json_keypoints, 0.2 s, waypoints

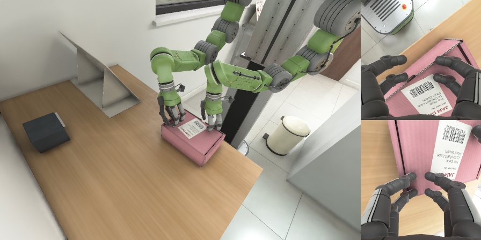R 578 -87 98, 1 34 -94, -2 94 34, 14, tips 19 -15 146, 18 15 147, -18 15 147, -18 -14 147. L 448 22 76, -6 14 -99, 62 78 8, 46, tips 18 31 131, 18 -31 131, -18 -31 131, -18 32 131. Base. Camera 963 218 619, -57 -40 -72, -66 74 11
{"right": {"points": [576.5, -127.6, 211.3, 578.0, -103.0, 92.7, 577.4, -71.2, 104.1], "thumb": [18.7, -14.9, 146.0], "index": [18.4, 14.9, 146.6], "middle": [-18.4, 14.9, 146.8], "ring": [-18.4, -14.5, 146.6]}, "left": {"points": [455.0, 4.7, 194.8, 468.8, 47.4, 78.7, 427.5, -4.1, 73.7], "thumb": [18.2, 31.3, 131.0], "index": [18.4, -30.9, 130.5], "middle": [-18.4, -31.0, 130.6], "ring": [-18.4, 31.7, 130.8]}, "base": [0.0, 0.0, 0.000]}

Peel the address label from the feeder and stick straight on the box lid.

{"right": {"points": [575.2, -125.0, 197.3, 575.3, -102.6, 77.8, 574.7, -65.9, 91.1], "thumb": [18.5, -19.0, 148.8], "index": [18.4, 15.5, 146.7], "middle": [-18.4, 15.2, 146.9], "ring": [-18.4, -19.8, 149.1]}, "left": {"points": [456.6, -2.5, 192.6, 469.7, 39.8, 76.4, 428.6, -11.2, 71.7], "thumb": [18.2, 31.0, 130.8], "index": [18.4, -31.4, 130.1], "middle": [-18.4, -31.4, 130.2], "ring": [-18.4, 21.1, 128.8]}, "base": [0.5, -0.4, 0.000]}
